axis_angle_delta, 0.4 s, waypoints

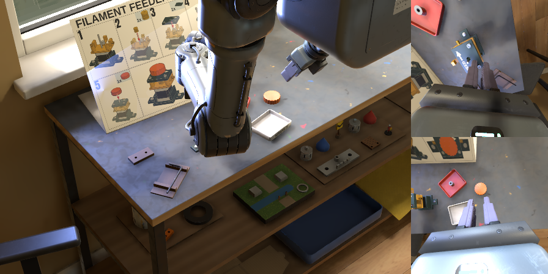R 389 -215 125, 54 5 -84, 9 -100 0, 22. L 406 49 91, 0 0 -100, -82 57 0, 13. Base. Camera -629 799 1148, 61 -44 -66, -60 -80 -2

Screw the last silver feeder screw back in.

right position: 0.0 0.0 0.0
left position: 0.0 0.0 0.0; rotation: -0.01 -0.01 1.00 22.5; gripper: 0.0
base: 0.0 0.0 0.0
